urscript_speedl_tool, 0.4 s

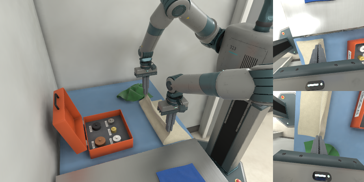R 69 651 929, 4 99 -12, -95 0 -32, 2. L 170 650 623, 0 100 0, -95 0 -32, 2. Base. Camera 749, 1 57 82, 100 -2 0

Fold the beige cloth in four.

speedl(in_tool([0.002, -0.087, 0.047, 0.00, 0.06, 0.00]), a=5) # right
rq_move(255) # right
speedl(in_tool([0.006, -0.086, 0.038, 0.00, 0.00, 0.00]), a=5) # left
rq_move(255) # left
set_base([0.000, 0.000, 0.000])
